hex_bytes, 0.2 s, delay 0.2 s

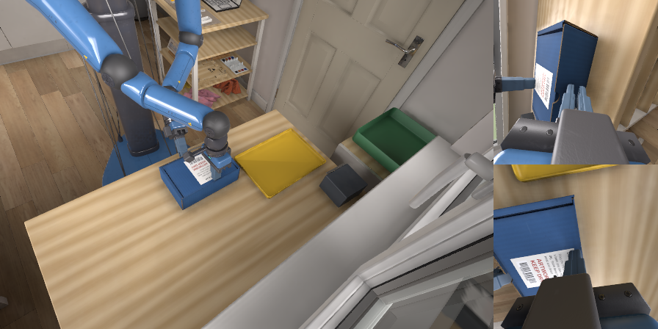R 1 748 511, 5 100 -6, 62 -8 -78, 0. L -122 790 616, 34 55 -76, -35 83 44, 9. Base. Camera 834, 11 79 60, 99 -14 0

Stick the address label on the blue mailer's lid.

7FC6E67E9800800800FFF800800800800800800E68800800800
